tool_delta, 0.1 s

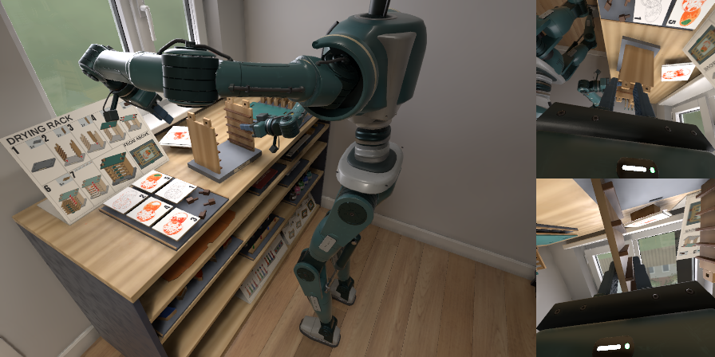R -94 518 1040, -76 25 60, -62 0 -79, 26. L -293 346 751, 35 82 45, -79 0 61, 28. Base. Camera 654, -1 60 80, 100 2 0

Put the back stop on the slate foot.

R500500500500500500532 B500500500
